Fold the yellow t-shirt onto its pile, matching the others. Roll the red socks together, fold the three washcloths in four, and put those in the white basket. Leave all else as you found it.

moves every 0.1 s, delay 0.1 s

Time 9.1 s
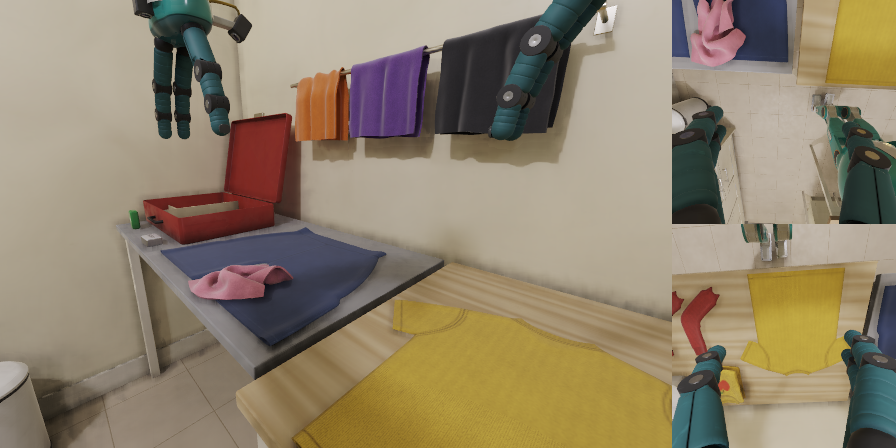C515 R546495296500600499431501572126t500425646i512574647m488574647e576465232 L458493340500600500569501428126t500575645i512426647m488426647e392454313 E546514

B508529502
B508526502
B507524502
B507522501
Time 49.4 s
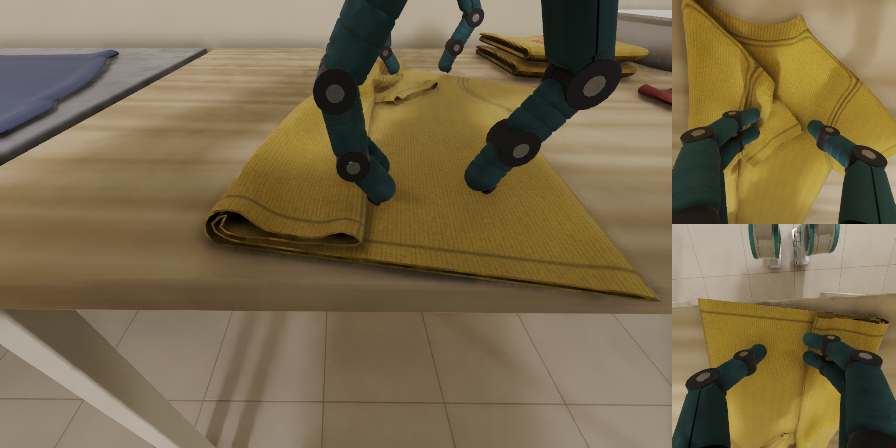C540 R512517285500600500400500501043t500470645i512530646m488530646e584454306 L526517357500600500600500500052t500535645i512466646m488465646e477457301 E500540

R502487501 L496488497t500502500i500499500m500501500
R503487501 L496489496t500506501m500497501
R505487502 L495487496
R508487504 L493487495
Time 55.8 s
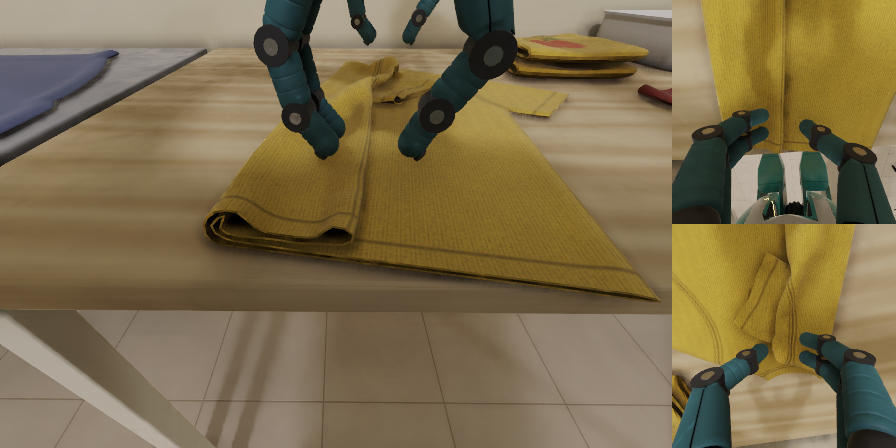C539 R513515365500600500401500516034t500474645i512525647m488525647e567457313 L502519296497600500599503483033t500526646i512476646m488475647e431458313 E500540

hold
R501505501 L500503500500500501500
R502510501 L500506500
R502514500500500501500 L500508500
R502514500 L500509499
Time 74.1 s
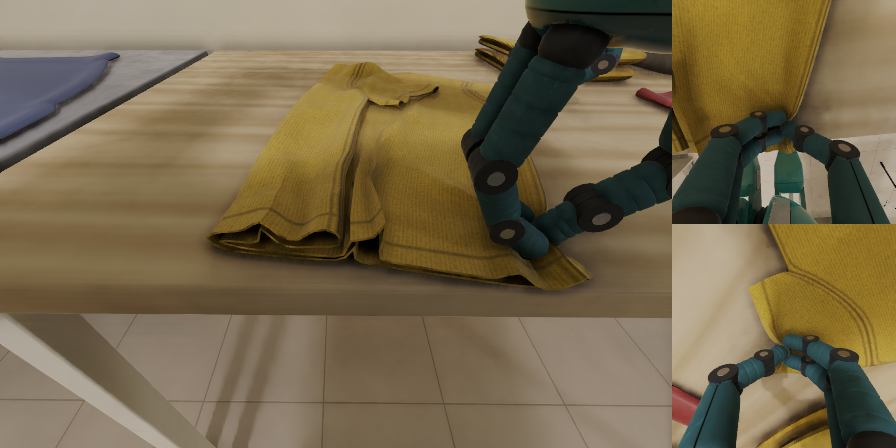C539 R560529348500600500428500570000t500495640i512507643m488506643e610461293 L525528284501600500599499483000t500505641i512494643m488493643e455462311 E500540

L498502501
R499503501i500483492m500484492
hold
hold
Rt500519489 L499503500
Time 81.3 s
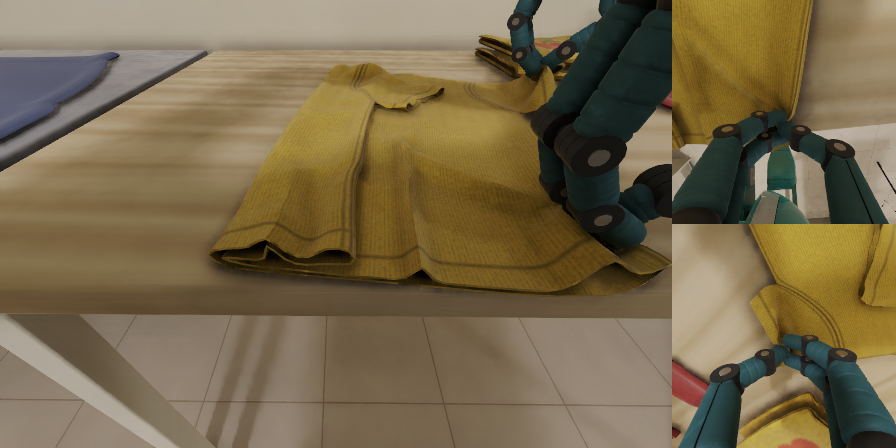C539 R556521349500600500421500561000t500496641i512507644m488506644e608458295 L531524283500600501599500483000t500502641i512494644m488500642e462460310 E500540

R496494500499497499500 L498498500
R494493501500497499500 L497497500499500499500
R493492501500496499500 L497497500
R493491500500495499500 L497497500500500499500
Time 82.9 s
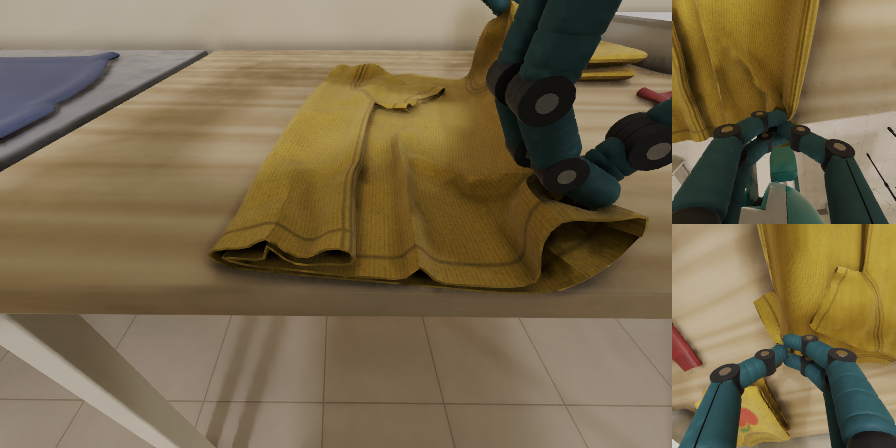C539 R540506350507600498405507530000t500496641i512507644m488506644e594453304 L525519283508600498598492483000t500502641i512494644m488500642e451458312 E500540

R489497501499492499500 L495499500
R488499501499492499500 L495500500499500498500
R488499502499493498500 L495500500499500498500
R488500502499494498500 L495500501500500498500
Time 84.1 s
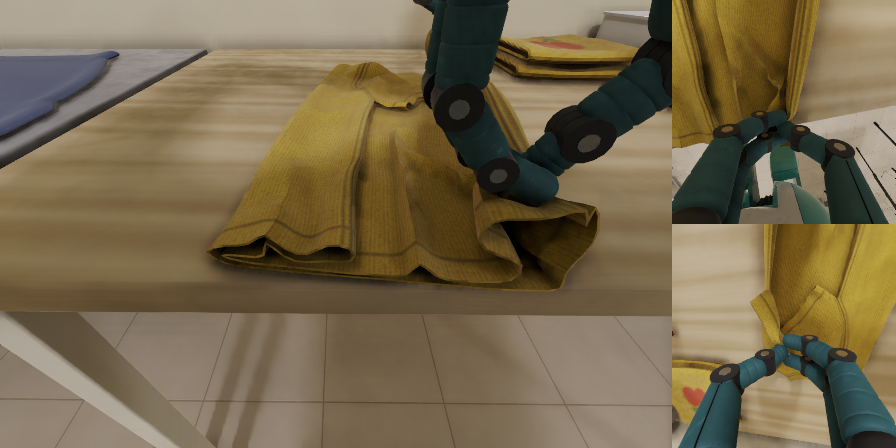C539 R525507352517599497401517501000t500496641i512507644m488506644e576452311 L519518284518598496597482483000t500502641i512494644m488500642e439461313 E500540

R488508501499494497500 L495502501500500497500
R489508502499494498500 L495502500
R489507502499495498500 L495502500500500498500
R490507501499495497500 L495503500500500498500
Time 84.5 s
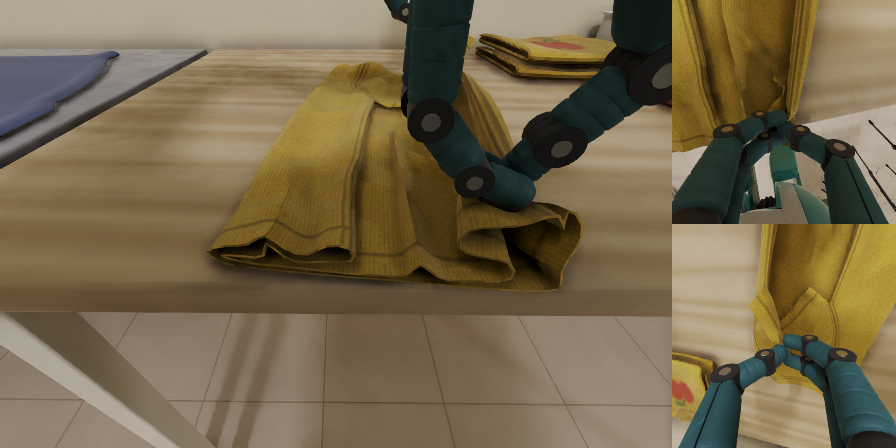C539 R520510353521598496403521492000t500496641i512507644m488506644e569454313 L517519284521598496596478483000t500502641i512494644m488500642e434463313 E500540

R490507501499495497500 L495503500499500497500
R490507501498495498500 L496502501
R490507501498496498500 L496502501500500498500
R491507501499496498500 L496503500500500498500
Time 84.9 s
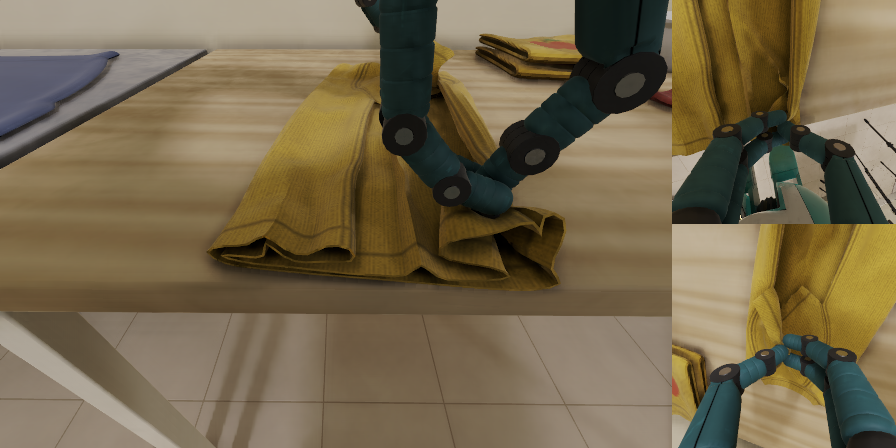C539 R515513353525597495404524484000t500496641i512507644m488506644e562455314 L515520284525597495595475484000t500502641i512494644m488500642e430464313 E500540

R491506501499496499500 L496503500499500498500
R491506501498496499500 L496503500499500498500
R491507502498496498500 L496503500500500498500
R491507502499496498500 L496504500500500498500
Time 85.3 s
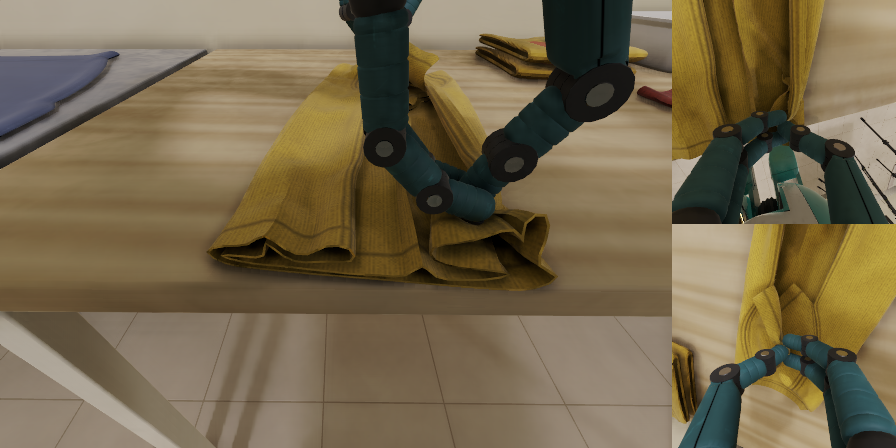C539 R511516354528596495406526478000t500496641i512507644m488506644e556457314 L513522284528596495595472484000t500502641i512495644m488500642e426466312 E500540

R493507501499496498500 L496504501500500498500
R494506501499496498500 L497503501500500498500
R494506501499497499500 L498502500
R494505501499497499500 L498502500499500499500
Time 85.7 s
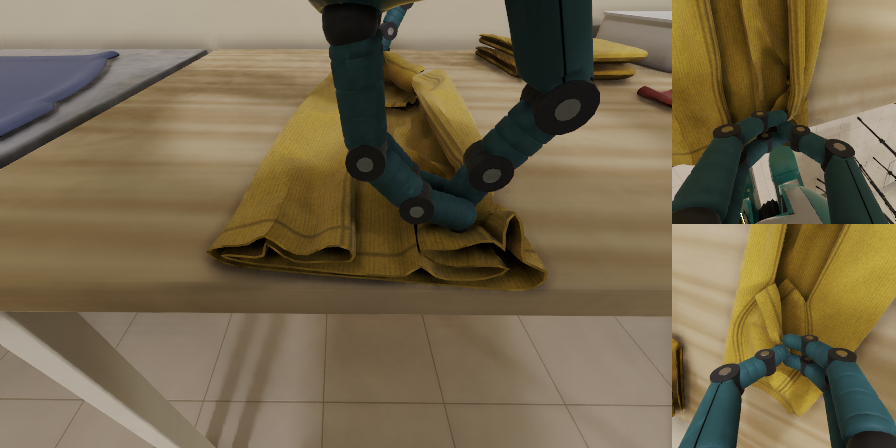C539 R508519354531595495409529471000t500496641i512507644m488506644e550458314 L512523284531595495594469484000t500502641i512495644m488500642e423468311 E500540

R495504500499497499500 L498502500
R496503500499498499500 L498502500500500499500
R498503501 L499502500500500499500
R498503501500499499500 L499501500500500499500
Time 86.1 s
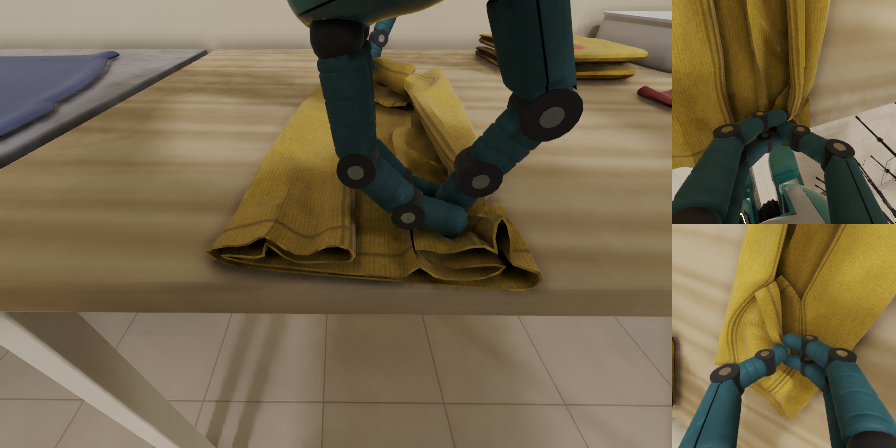C539 R506521354533594494410529468000t500496641i512507644m488506644e547460313 L511524284532595494593467484000t500502641i512495644m488500642e421469311 E500540

L499501500
R499501500500499500500
hold
hold
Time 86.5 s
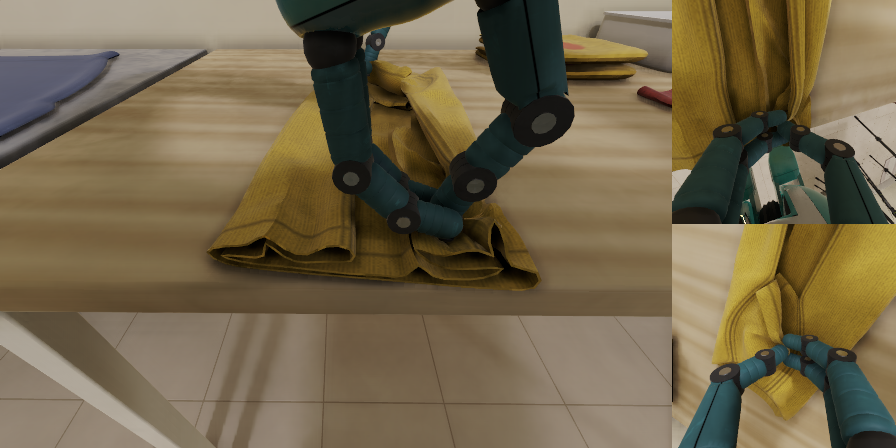C539 R505522355534594495411530466000t500496641i512507644m488506644e546460313 L511524284533594494593467484000t500502641i512495644m488500642e420470310 E500540

hold
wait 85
R499499500 L499500500500499499500
R499499500499500499500 L498499501
R498499500499500498500 L496498501500500499500
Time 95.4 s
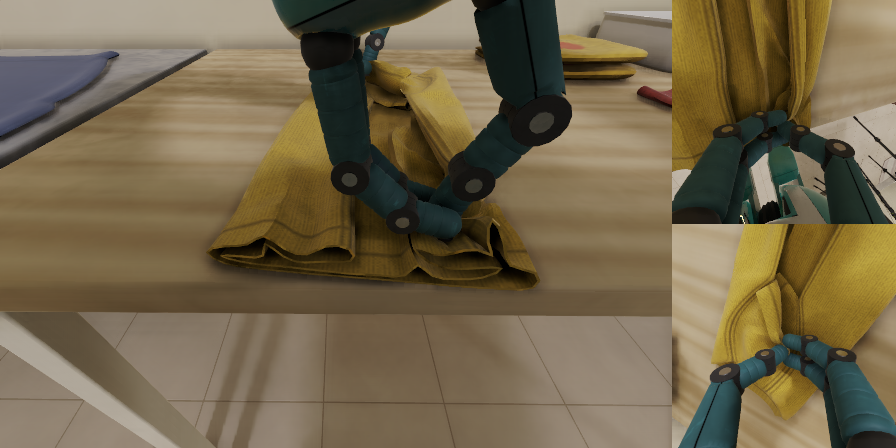C539 R505522355534594494411530466000t500496641i512507644m488506644e545460313 L510524284534594494593466485000t500502641i512495644m488500642e419470310 E500540

R497499500500500498500 L495497500
R497499501500500498500 L494498500499500498500
R497499501500500497500 L493498500
R497500500 L493499500500500498500
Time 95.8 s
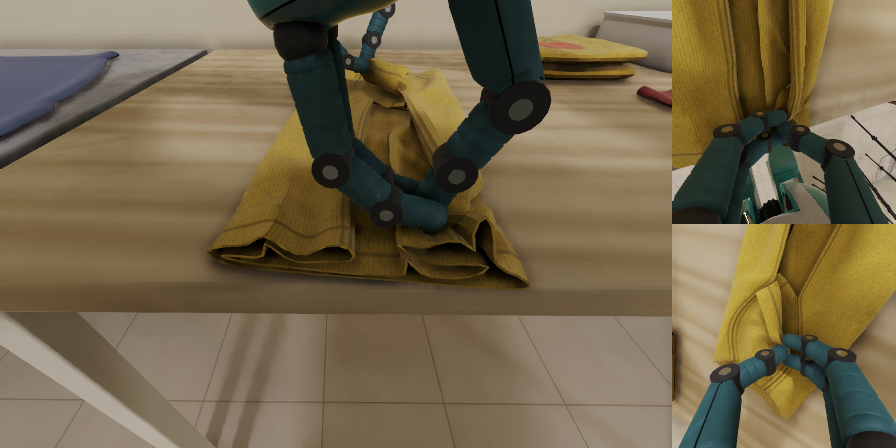C539 R504521355537593494412533466000t500496641i512506644m488506644e542460313 L508523284536593494592464485000t500502641i512495644m488500642e416470309 E500540

R498500500499500498500 L494500500500500498500
R498501501 L493501501500500498500
R497501501500500499500 L492501501500500498500
R497501500 L492501501
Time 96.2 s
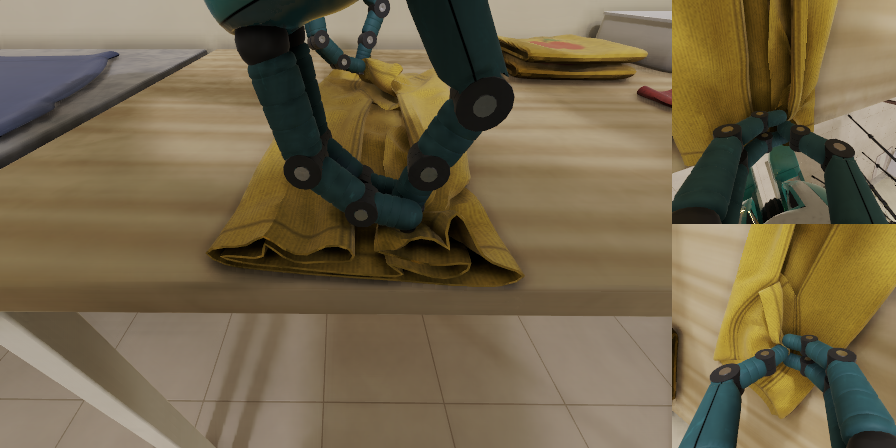C539 R503521355539592493413535466000t500496641i512506644m488506644e538460312 L505523285538592494591461485000t500502641i512495644m488500642e411470308 E500540

R497501500500500499500 L493502500499500499500
L494502500499500499500
R499501500 L496502500500500499500
hold
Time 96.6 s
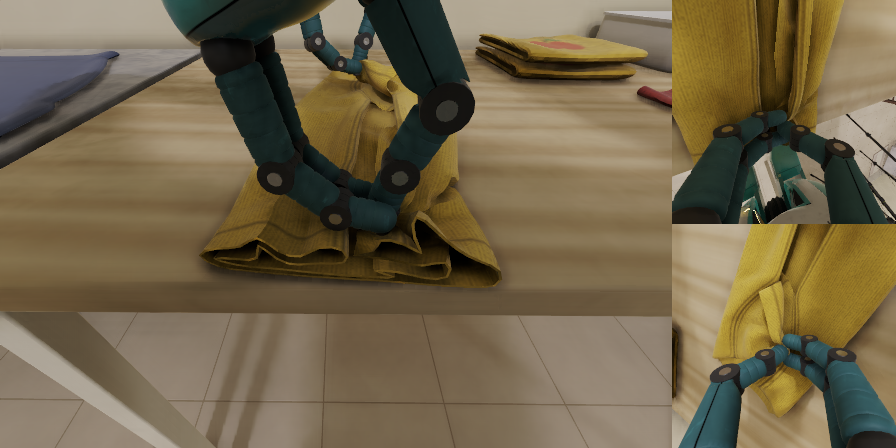C539 R502522355540591493413536466000t500496641i512506644m488506644e536461312 L502524285540591493590459485000t500501641i512495644m488500642e406471306 E500540

R500501500
L500500500
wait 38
Ri500482491
hold
hold
hold
R501500500 L502500500500500501500
R502500500t500520488 L505500499500500502500e510495505
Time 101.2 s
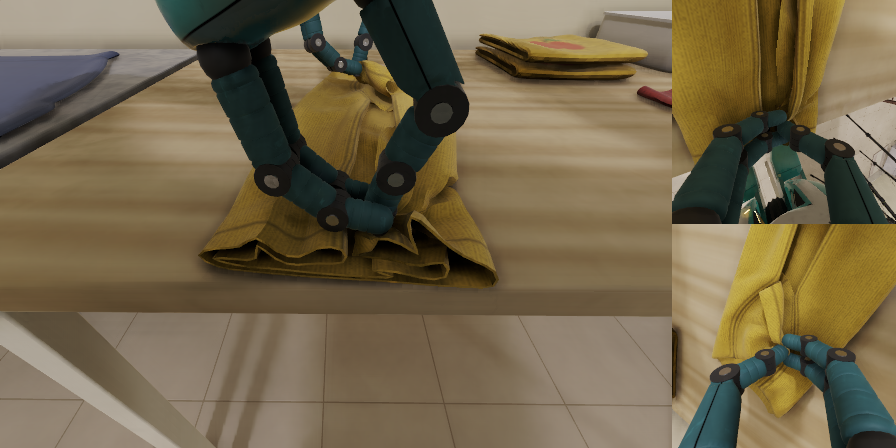C539 R502522355540591493413536466000t500496641i512506644m488506644e536461312 L502524285540591493590459485000t500501641i512495644m488500642e405471305 E500540

R503501500500500501500 L507500499500500503500
R503501499m500483491 L508499499501500503500
R502500499500500501500 L508499499501500503500
R501500500m500482491 L507500499
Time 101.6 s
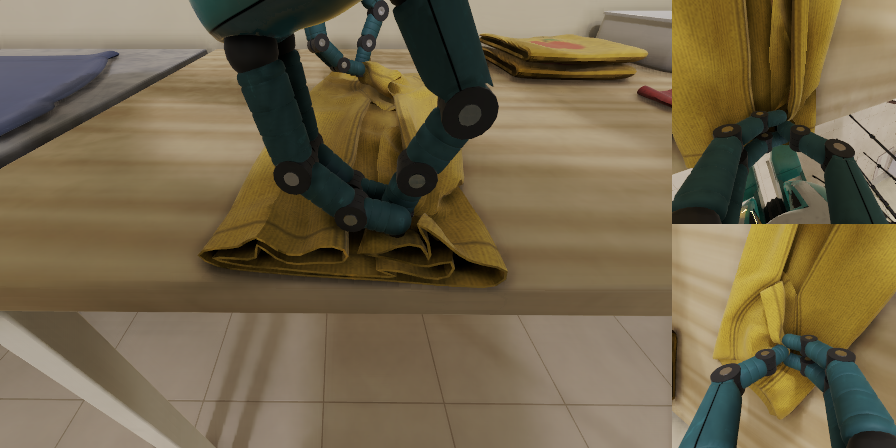C539 R503522355539592493413535466000t500496641i512506645m488506644e538461312 L505524284536593494592463484000t500502641i512495644m488500642e413469308 E500540

R501500500 L503500499500500501500
R501500500
Ri500481490 L500500500
hold
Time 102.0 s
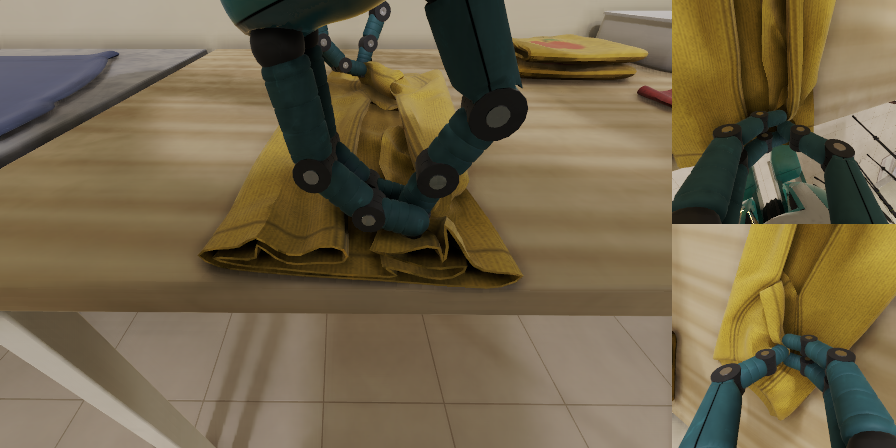C539 R504522355539592493413534466000t500496641i512506645m488506644e539461312 L506524284535594494592465485000t500502641i512495644m488500642e414469309 E500540

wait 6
Rt500518490i500484492m500484493 Lt500483489i500517491m500511494
Rt500496503i500505502m500506503 Lt500503501i500498501m500492503
Rt500461509i500539506m500540507 Lt500538507i500467505m500466507
Rt500438505i500557502m500559503 Lt500553505i500450503m500449505
Rt500446501i500554499m500554499 Lt500549504i500453501
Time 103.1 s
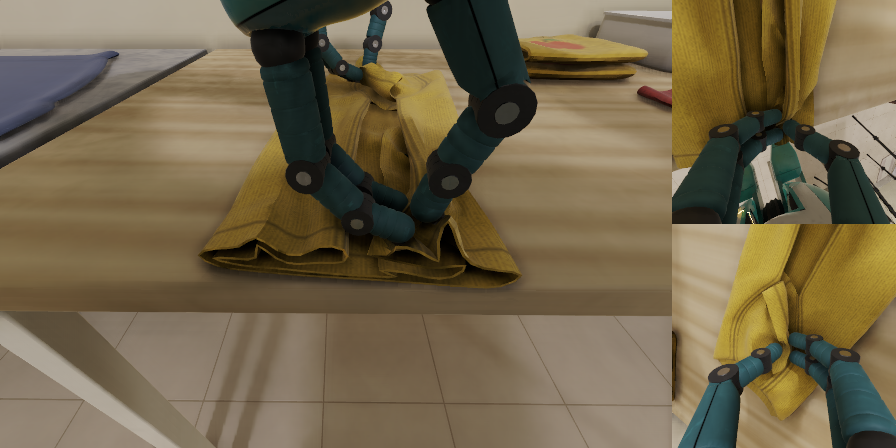C539 R504522355539592493413535466027t500479648i512523650m488523650e539461312 L506524284535593494592464484018t500518646i512481648m488484647e414469309 E500540

Rt500464495i500534495m500534494 Lt500531498i500461497m500461497
Rt500483496m500526494 Li500466495m500466495
R499503500500500500500m500521494 Li500469494m500468494
Ri500502500m500518495 Lt500502499i500472494m500471494
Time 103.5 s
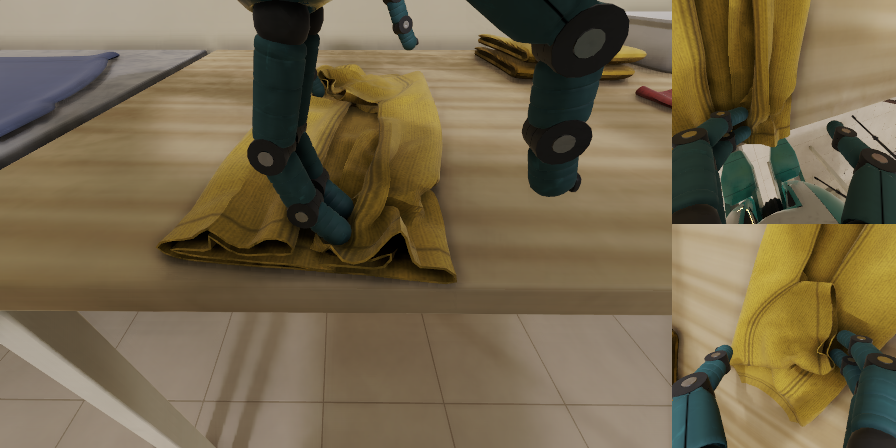C539 R504521355538592493412534466116t500431646i512567647m488563648e539460313 L507522284535594495592465484090t500558646i512450647m488452647e415468309 E500540

R499504500t500499500m500514495 Li500476495m500474495
Rt500501500m500510496 Li500480496
Rm500507497
Rm500504499 Li500489498
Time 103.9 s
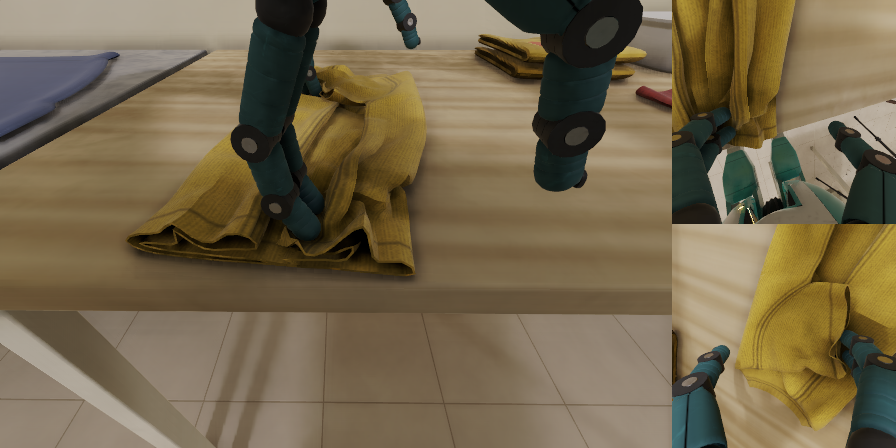C539 R504521355538592493412533466125t500430646i512568647m488574644e540460313 L507521284533594495593466484107t500559645i512434644m488437644e416467310 E500540

Rt500501500m500502500 Li500492499m500488498
Rm500500501 Li500495500m500491499
Rm500499501 Li500497500m500493499
Rm500498501 Li500499500m500494500
Rm500497501 Li500500501m500495500
Rm500497501 Li500501502m500496501
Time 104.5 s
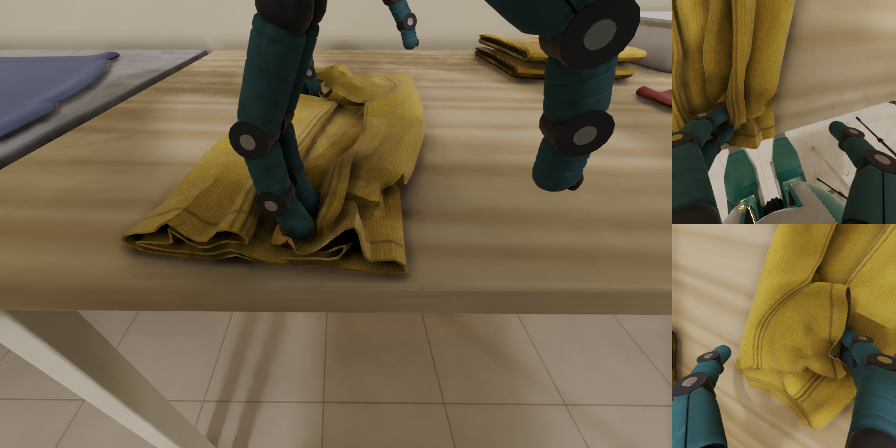C539 R504521355537593493412533466123t500431646i512568647m488574645e540460313 L507521284532595495593468484108t500560645i512434645m488436645e416467310 E500540

Rm500496501 Li500502502m500497501
R499503501500500499500m500495502 L499510500i500503501m500497501
R495500502500500500500m500495502 L498507500498500497500i500504501m500498501
R491495502501501502500m500494502 L496503500499500499500i500505501
R491488501502502505500 L494496500500500501500i500505501m500498500
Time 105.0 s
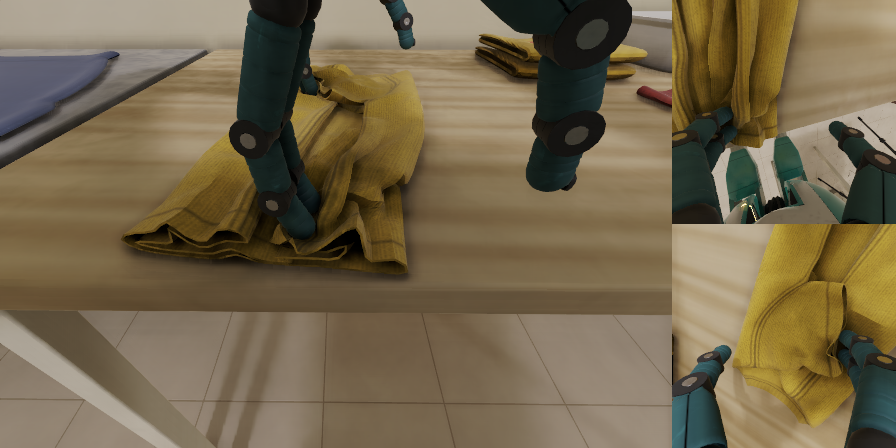C539 R502521355536593493411532466120t500431646i512568647m488569647e539460312 L506521285530595495594469484104t500559645i512437646m488439647e416466310 E500540

R494481500503503508500m500499500 L492489501500500503500i500504501
R499478497504505510500m500501500e526485504 L491483503500500504500m500501499
R503477495504508510500 L490481505501500506500i500501500m500504500
R505477494504510509500 L490481506501500506500m500505500
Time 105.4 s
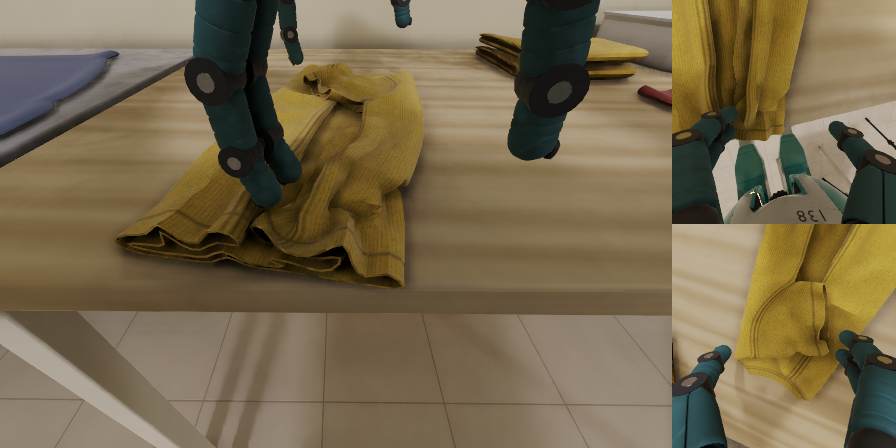C539 R500513355524597496406522474119t500431646i512568647m488567647e545456313 L502516285524597496596475484102t500559645i512442647m488438646e416461310 E500540

R506479494503512508500 L490481507501500507500
R509481493502512507500 L490482509501500507500
R511481493502512506500 L490482511501500507500
R514482492502513506500 L489482512501500507500
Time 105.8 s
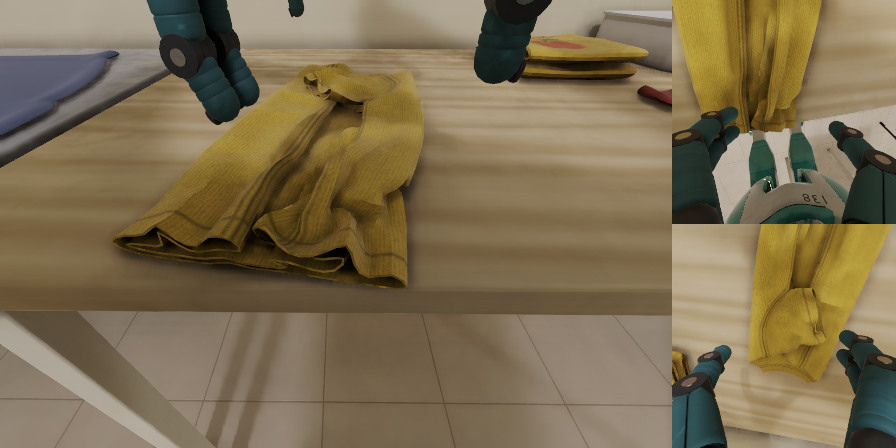C539 R503503352512599498401511491120t500431646i512568647m488568647e558452314 L497508289514599497598486484100t500559645i512442647m488442647e417453310 E500540

R515483491501513506500 L490482513501500507500
R516485492501512506500 L490483514501500507500
R515487492501511505500 L491485514501500506500
R512491494501508503500 L494490510501500505500
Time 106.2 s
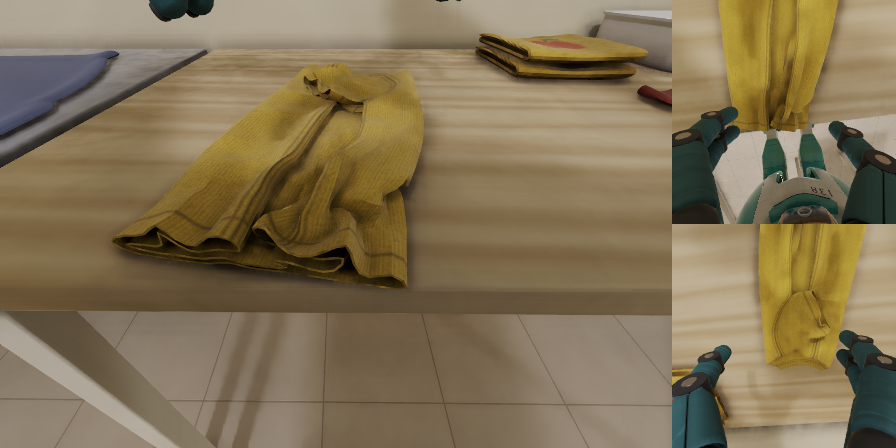C539 R509496348502600499401502511120t500431646i512568647m488568647e570450312 L492500295504600499599496484100t500559645i512442647m488442647e416447309 E500540

R508495497501504502500 L496494506e501490499
R503498499500502501500e506497498 L498498503e500495498
hold
hold
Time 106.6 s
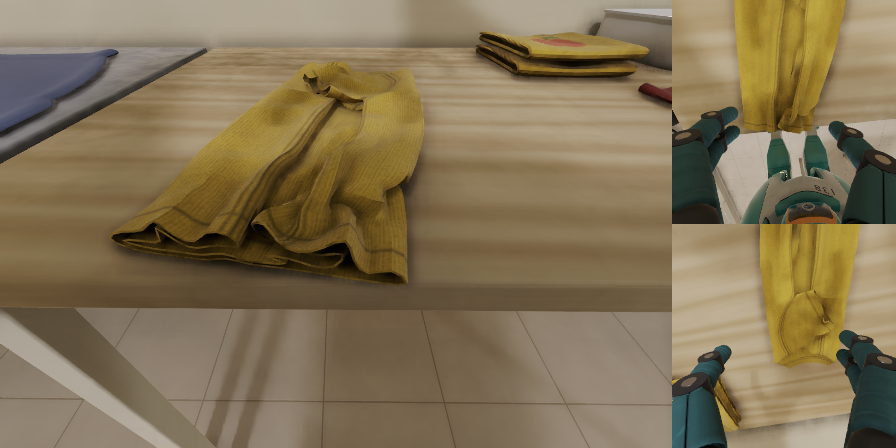C540 R514489343499600501402499518120t500431646i512568647m488568647e579445307 L493493294501600500599499483100t500559645i512442647m488442647e419439305 E500540

hold
hold
hold
B506500497
B520500490
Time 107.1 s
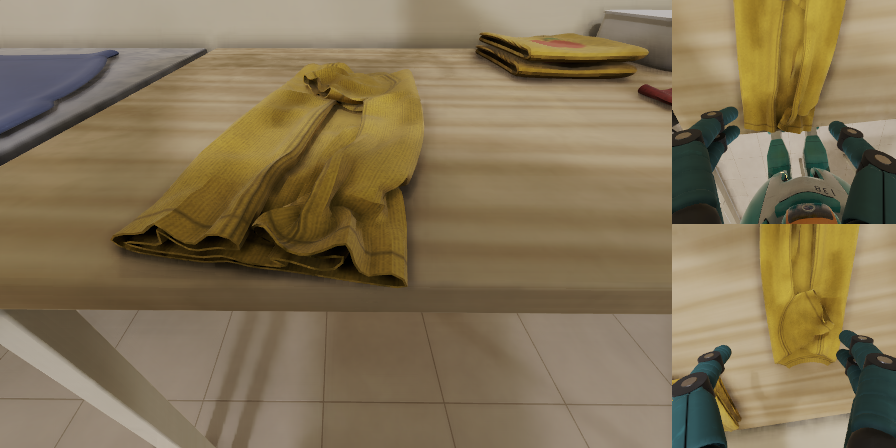C540 R514490343500600500402500518120t500431646i512568647m488568647e579444307 L493494294501600500599499483100t500559645i512442647m488442647e419440305 E500540

B534501483
B540501480
B535501483
R500499498 B521500490
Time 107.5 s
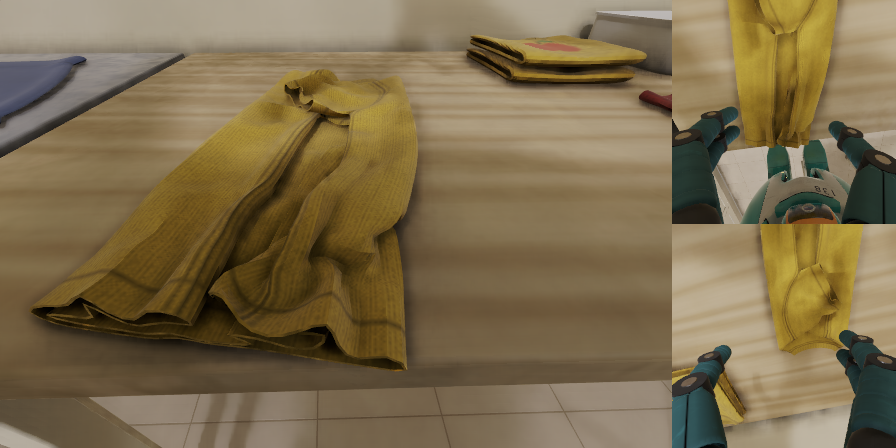C540 R518492346500600500402500519120t500431646i512568647m488568647e582446308 L496496297501600500598499482100t500559645i512442647m488442647e422441309 E500540

hold
hold
hold
hold
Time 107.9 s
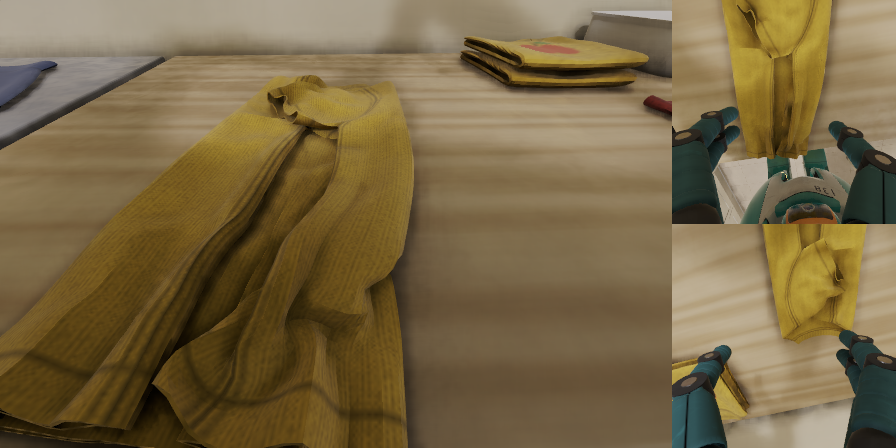C540 R519493340500600500402500518120t500431646i512568647m488568647e583447304 L497496291501600500598499482100t500559645i512442647m488442647e423442303 E500540

hold
L500500500
hold
hold
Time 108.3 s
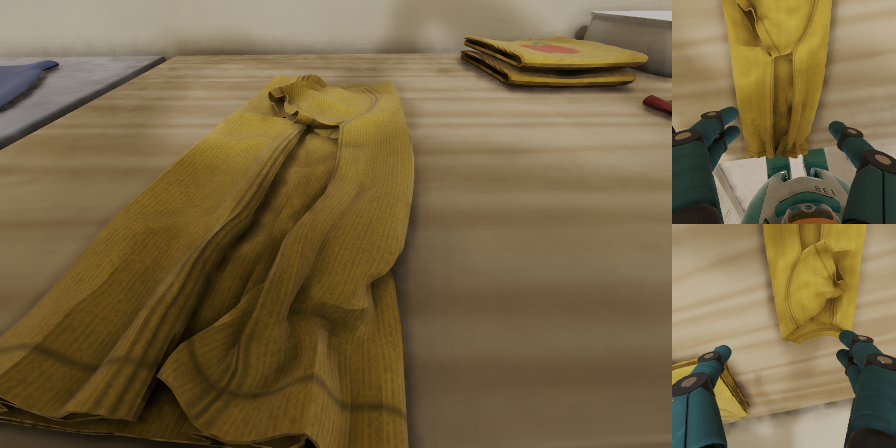C540 R519493341500600500402500518120t500431646i512568647m488568647e583447304 L497497292501600500598499482100t500559645i512442647m488442647e423442304 E500540

hold
R501500500500499500500t500504500i500496500m500497500 L499500502500499500500t500497500i500503500m500504500
R501500500500498500500t500512500i500489500m500489500 L497500503500498500500t500489500i500511500m500512500
R501500500500496500500i500489500m500489500 L494500504500496500500i500511500m500512500
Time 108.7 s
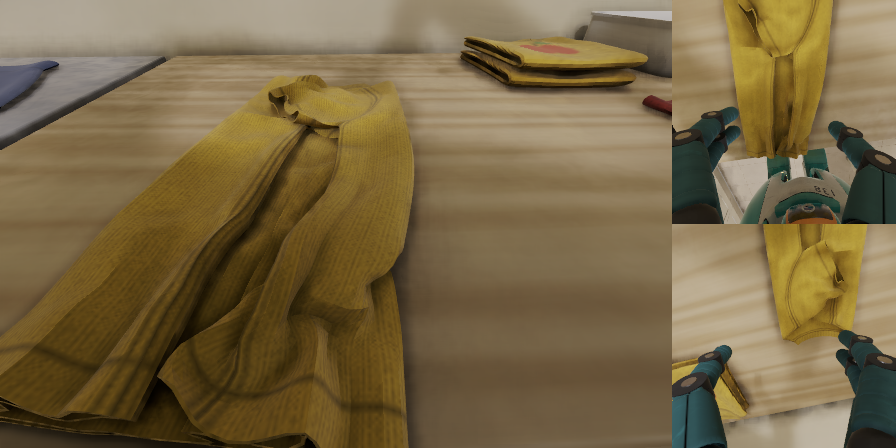C540 R519493341500600500401500517116t500433646i512566647m488566647e583447304 L497496292501600500599499483097t500558645i512443647m488444647e423442304 E500540

R502501500500494500500t500509500i500489500m500489500 L492500506500494500500t500491500i500511500m500512500
R503501500500492500500t500505500i500489500m500489500 L491500509500492500500t500494500i500511500m500512500
R504501501500491500500t500504500i500489500m500489500 L489501512500491500500t500496500i500512500m500512500
R504502501500489500500t500505500i500489500m500489500 L487501514500489500500t500495500i500512500m500512500
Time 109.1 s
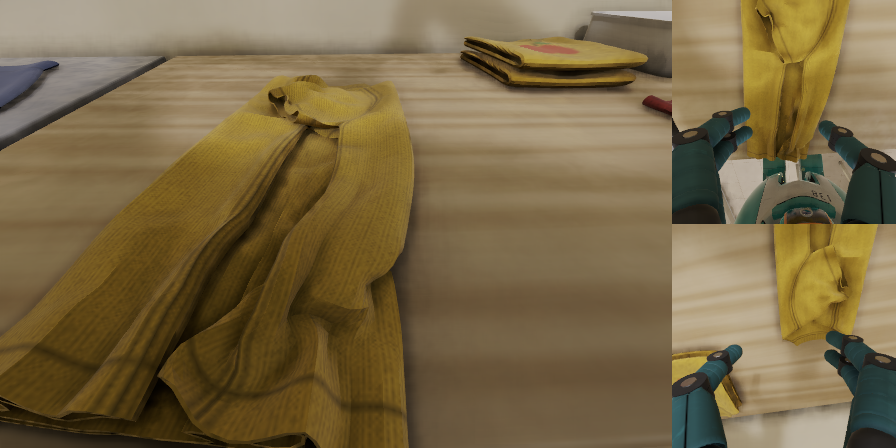C540 R520493341500600500400500507090t500445646i512552647m488552647e584448304 L493496295501600500600499493072t500547645i512457647m488458647e419443303 E500540

R504502501500487500500t500507500i500489500m500489500 L485501516500487500500t500493500i500512500m500512500
R504502501500486500500t500508500i500489500m500489500 L484501518500486501500t500491500i500512500m500512500
R504503501500485500500t500508500i500488500m500489500 L485501519500485501500t500488500i500512500m500511500
R504505501500484500500t500508500i500488500m500488500 L486501519500484500500t500488500i500506500m500505500
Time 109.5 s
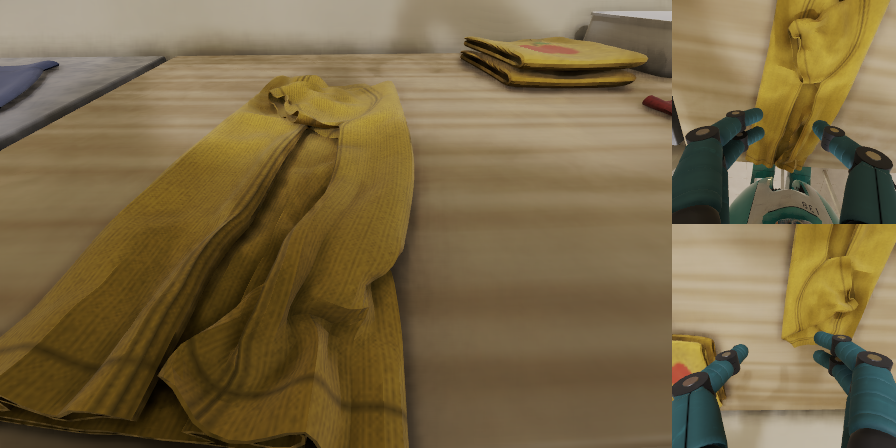C540 R522494342499600500401499487070t500452646i512539647m488539647e585449304 L487497303500600500599500513050t500539645i512471647m488472647e413443300 E500540

R503505501500484499500t500508500i500488500m500488500 L487501519500485500500t500488500i500505500m500504500
R502504501500485499500t500509500i500488500m500487500 L489502520500485500500t500498500m500501500
R502504502500485500500t500511500i500494500m500494500 L490502520500484500500t500493498i500509498m500509498
R502505502500485500500t500512500i500495500m500494500 L492502520500485500500t500497500i500501500m500501500
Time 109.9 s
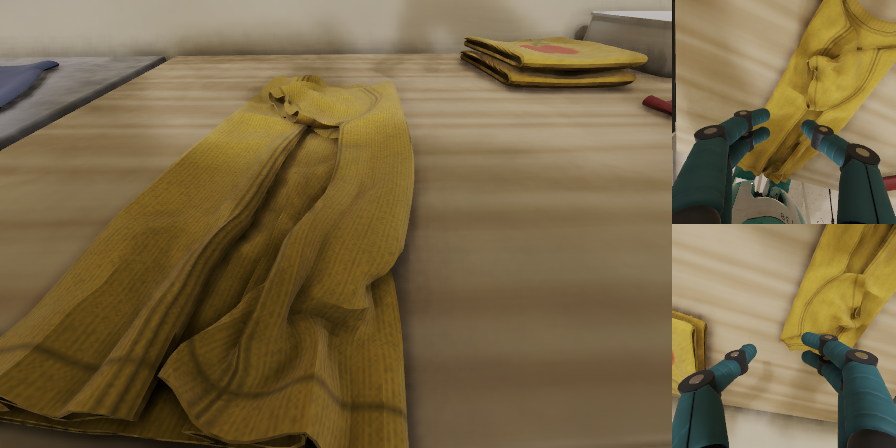C540 R523496342500600500407500464047t500462646i512526647m488526647e586450304 L482498312500600499593500537035t500529645i512477647m488477647e408444298 E500540

R501505502500485500500t500513500e502500499 L493502520501485501500t500496500
R500505502500484500500t500504499i500495499m500495499 L495502520501485501500t500497501
R500505502500484500500t500512496i500489497m500489497 L497502520500485500500t500492498i500506498m500506498
R500506502500486500500t500504499i500498499m500498499 L499503521500485500500t500498500i500499500m500499500
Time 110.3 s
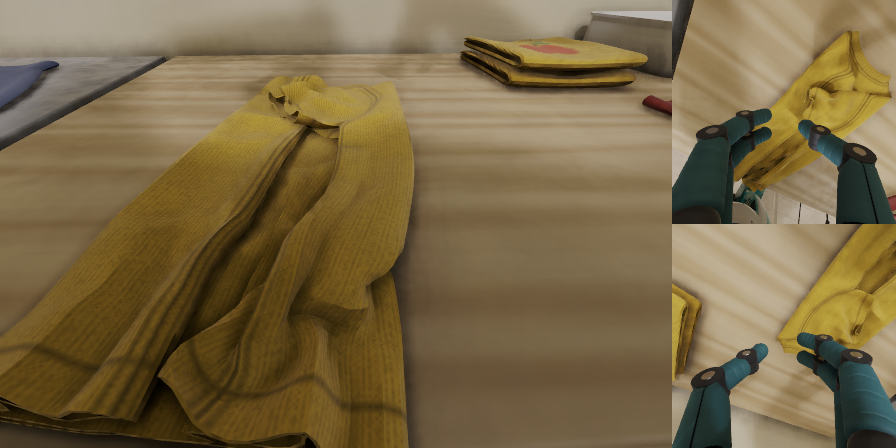C540 R524498343500600500418500442031t500473646i512521647m488521647e586451304 L479498320500600500582500557028t500524645i512478647m488479646e407444298 E500540

R499506503500487500500t500503500i500502500m500503500 L501504522500486500500i500499500e506499503
R498506504500487500500 L503505524500487500500t500503501
R497507504500487500500t500499501i500504501m500504501 L504505525501487500500
R496508505501487500500 L505507526501487500500
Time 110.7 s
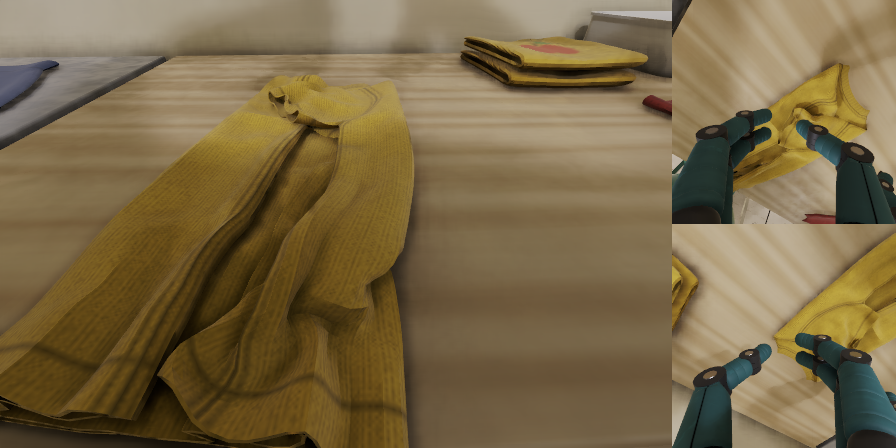C540 R523501344500600499432500427026t500477645i512521646m488521646e585452304 L480500331500600499568501573027t500522645i512479646m488478646e411445300 E500540

R495508506501487500500 L506508526500487500500
R494508506500487500500 L506509526500487500500
R494509506500487500500 L506510525501487500500
R494510506500487500500 L507511523501487500500
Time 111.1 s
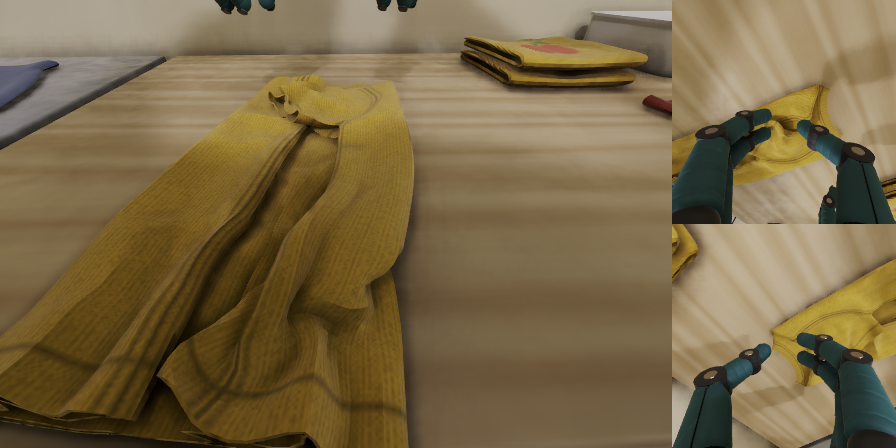C540 R521504347500600500448500415028t500477645i512522646m488522647e583454305 L482504342500600499552501585028t500523645i512478646m488478646e417447303 E500540

R494510506500487500500 L507511522500487500500
R495510506500487500500 L506511519500487500500
R495511505500487500500 L506511516501487500500
R496511504501488500500 L505511512501488500500
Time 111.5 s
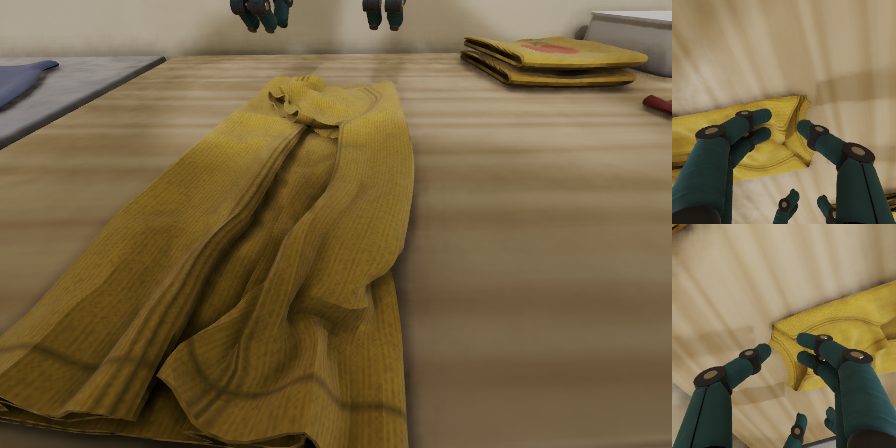C540 R518509349500600499466499406028t500477645i512522646m488522647e579457306 L485509351500600499534501594028t500523645i512478646m488478646e425450305 E500540

R497510503501489500500 L503511508501489500500
R498510502500491500500e498502500 L502511506500491500500
R498511501500494500500e497502501 L502511505500494500500
R498510501500495500500 L502510503500495500500
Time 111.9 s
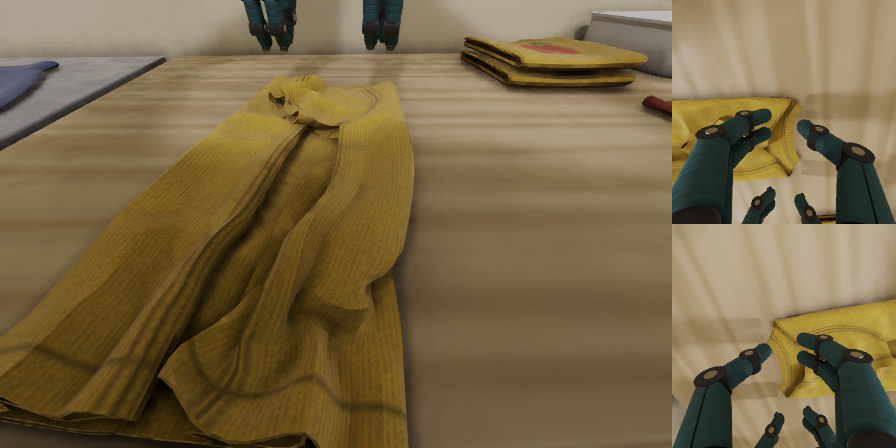C540 R515514351500600500481500402028t500477645i512522646m488522647e575459307 L484514356500600500519501598028t500523645i512478646m488478646e427453307 E500540

R499510501500496500500 L501509502500496500500
R500507501500497500500 L501506501501497500500
R500505501500498500500 L501505501501497500500
R499503500500498500500 L500504501
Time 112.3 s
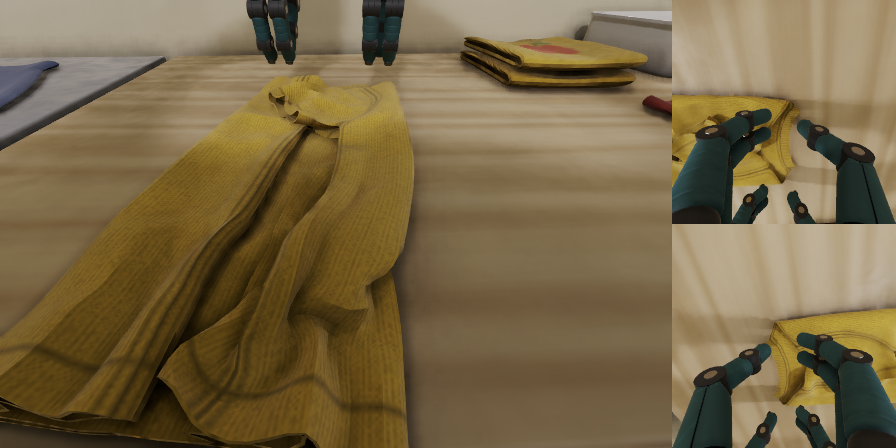C540 R514518352500600500487500401028t500477645i512522646m488522647e574461307 L484517356500600500513500599028t500523645i512478646m488478646e428455308 E500540

R499503500 L500503500500499500500
hold
hold
hold
R501504500 L500505499
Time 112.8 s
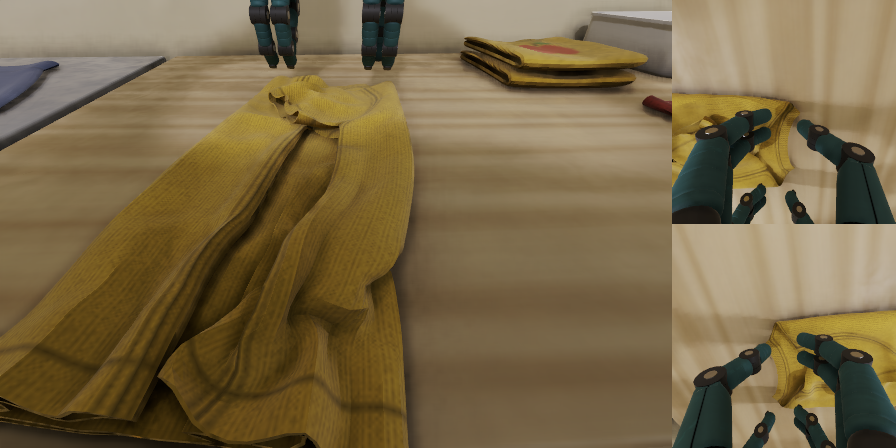C540 R514519352500600500488500401028t500477645i512522646m488522647e574461307 L485518357500600500511500599028t500523645i512478646m488478646e428456308 E500540

R501509500501499501500 L500510498
R501511501 L501512498499500500500
R501510501 L501510499
R501506500 L501506499
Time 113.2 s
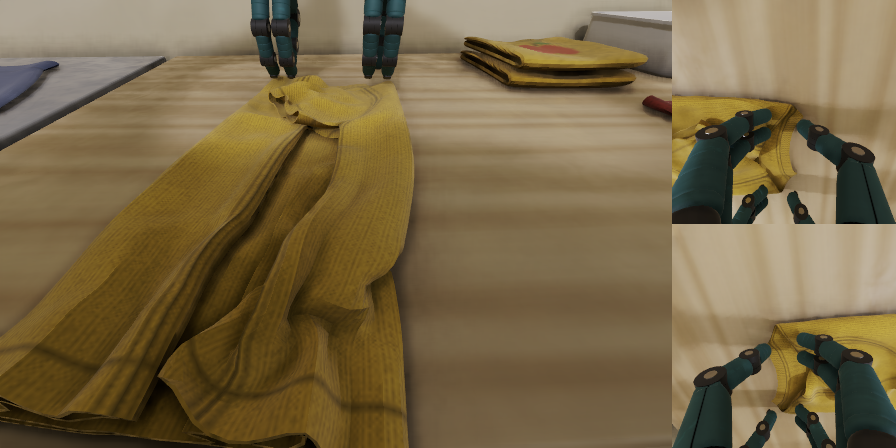C540 R514522352500600500489500401028t500477645i512522646m488522647e575463307 L485522356500600500511500599028t500523645i512478646m488478646e428457308 E500540

hold
R500500500 L500500500
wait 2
R500501500 L500501500
R500502500 L500502500
